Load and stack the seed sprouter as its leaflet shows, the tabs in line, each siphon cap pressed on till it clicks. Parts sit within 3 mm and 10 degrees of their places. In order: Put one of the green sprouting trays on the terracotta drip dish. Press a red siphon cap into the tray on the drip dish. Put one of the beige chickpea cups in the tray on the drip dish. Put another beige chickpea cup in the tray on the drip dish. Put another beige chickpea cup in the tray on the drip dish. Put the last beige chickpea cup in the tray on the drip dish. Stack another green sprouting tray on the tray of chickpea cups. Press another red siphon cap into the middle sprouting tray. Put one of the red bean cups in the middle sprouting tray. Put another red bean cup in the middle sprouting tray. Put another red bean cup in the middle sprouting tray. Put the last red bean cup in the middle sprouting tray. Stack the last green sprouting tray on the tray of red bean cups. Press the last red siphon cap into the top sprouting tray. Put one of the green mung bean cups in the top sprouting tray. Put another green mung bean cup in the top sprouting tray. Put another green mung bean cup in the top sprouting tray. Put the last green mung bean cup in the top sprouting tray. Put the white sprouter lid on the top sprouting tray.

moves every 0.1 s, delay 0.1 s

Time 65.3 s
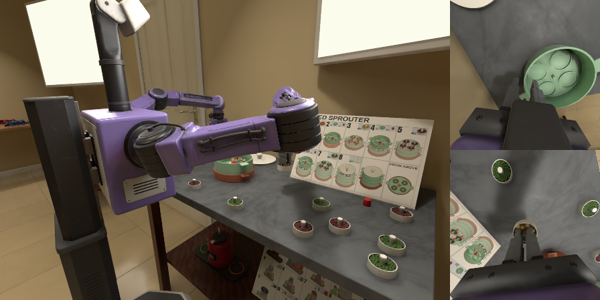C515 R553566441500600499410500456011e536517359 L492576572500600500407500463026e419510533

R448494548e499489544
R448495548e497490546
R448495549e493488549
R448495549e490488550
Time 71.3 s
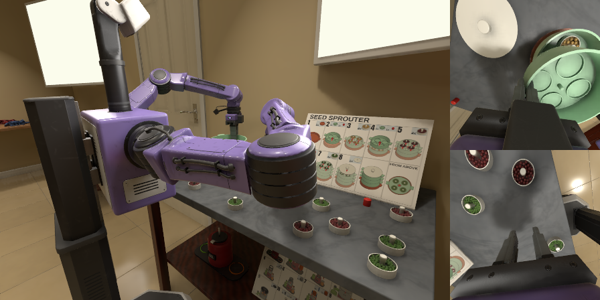C515 R541574406501600501417502444032e522527326 L513563516500600499460499408007e431489513

R528512441499498501500 L507505475499491500500
R525513448499498501500 L504506483499494500500
R519513459 L502504491
R514511471
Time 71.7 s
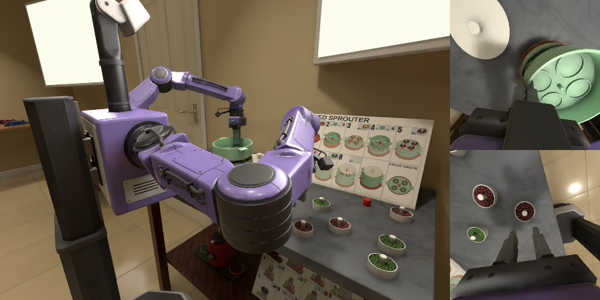C515 R550578387500600501418501442032e511534315 L515565507500600499470499404007e434488508

R507508484499499500500
hold
L499500500499500501500
hold
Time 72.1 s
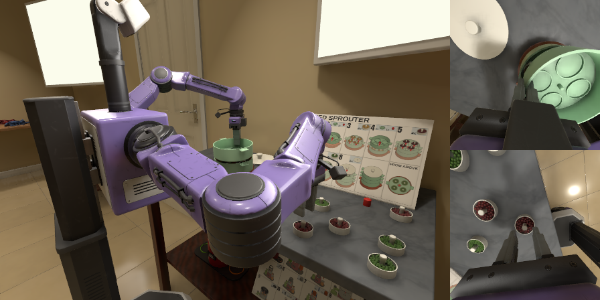C515 R553580382500600500419500441032e507536312 L516565507500600499471499404007e434488507

hold
L500499500
hold
L500499502499500500500
L501500506498501500500
L502502508
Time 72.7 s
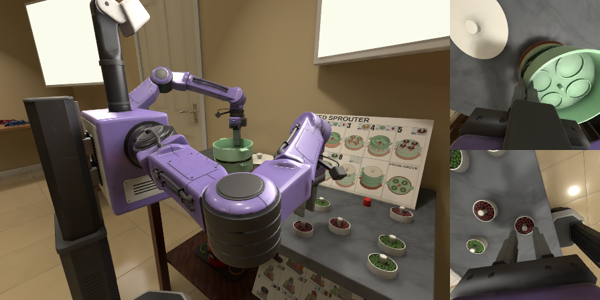C515 R553580382500600500419500441032e507536312 L516565507499600499471498404007e435488508

L502504509497502501500
L501507506e502509507
L500508504e502508506
L500508501e501505504
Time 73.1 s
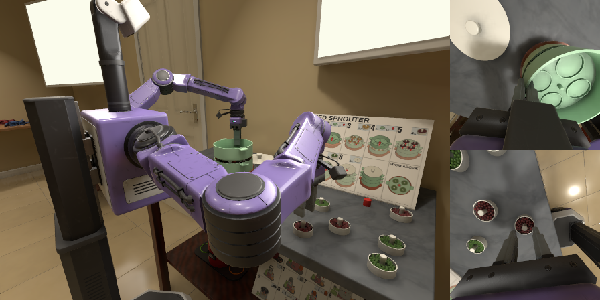C515 R553580382500600500419500441032e507536312 L516566510499600496469496405007e436491509

L500508500e501504502
L500506500500500500500e501503502
L500505500
L499503500
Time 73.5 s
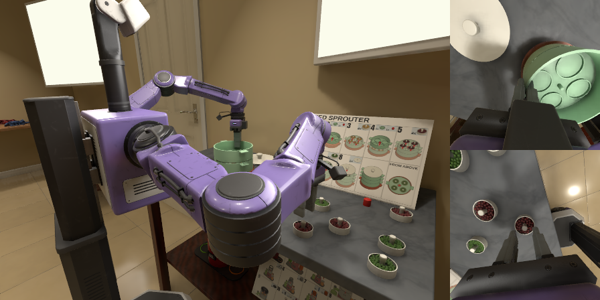C515 R553580382500600500419500441032e507536312 L516569510498600496469496405007e436492510

L499502500
hold
hold
hold
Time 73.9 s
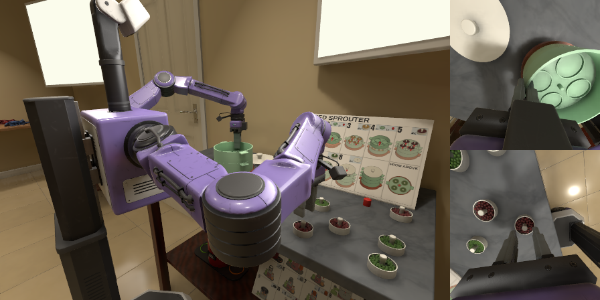C515 R553580382500600500419500441032e507536312 L516570510499600496469496405007e436492511

L500500500500500500515
hold
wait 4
L500495500
L500485500
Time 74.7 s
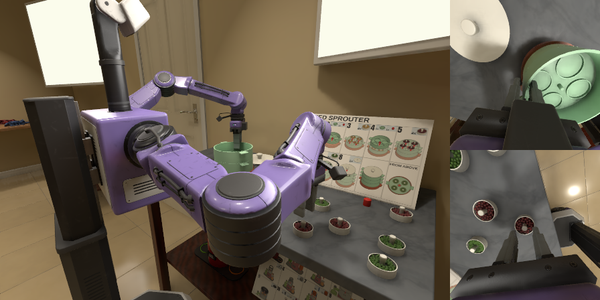C515 R553580382500600500419500441032e507536312 L516570510499600496469496405022e436493511

L498475506501498499500
L495468518501494498500
L490472535501489496500
L486484552502484494500
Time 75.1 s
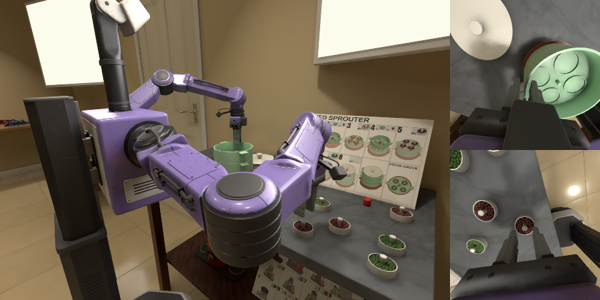C515 R553580381500600500419500441032e507536312 L516564512500600497471497404022e434490510

L483498563502481493500
L482507568503479492500e474503523
L482511570503478492520
L482513569503478492500
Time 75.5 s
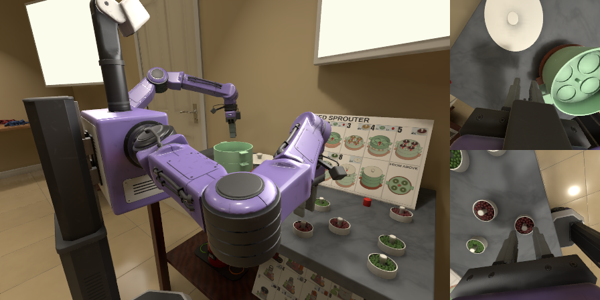C515 R553580382500600500419500441032e507536312 L511561530507600499490500400022e426488516

L481515569503479492500
L481516569503479492500
L481517569503479492500
L482517569503479492500
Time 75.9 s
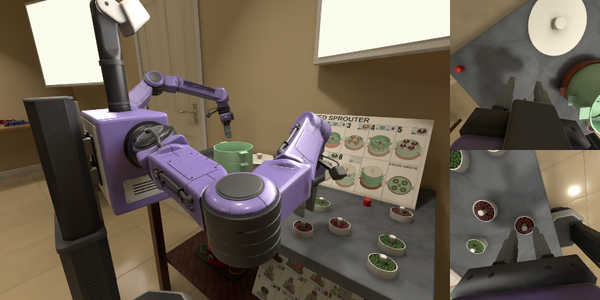C515 R553580382500600500419500441032e507536312 L505565553516599505515503401042e420491522

L482517570503479492500
L481517570503478492500e493522517
L481518569503479492500
L481519569503479492500
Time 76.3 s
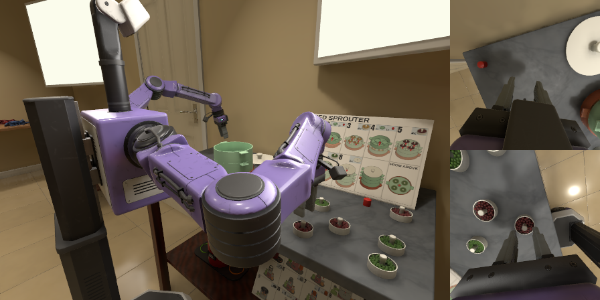C515 R553580382500600500419500441032e507536312 L500571576522597512538503408042e417497528

L482520565503480493500
L484519559503481493500
L487518548503485494500
L491516535502489496500
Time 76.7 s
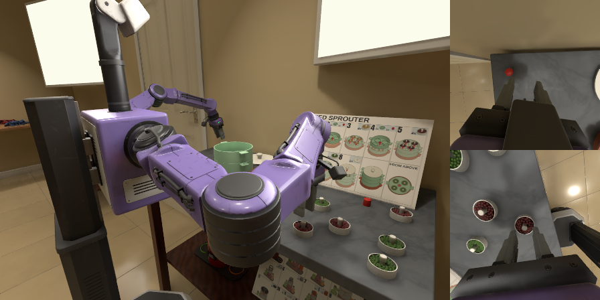C515 R553580382500600500419500441032e507536312 L494578597526594520559501419042e418506532

L494512522502493497500
L498507511
hold
hold
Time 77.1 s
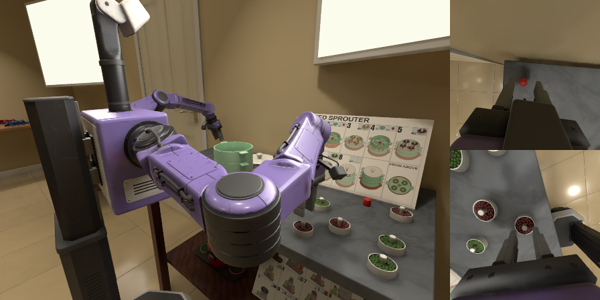C515 R553580382500600500419500441032e507536312 L491582607528593525567500426042e419513534

hold
L500507500
L500514499
L500523499
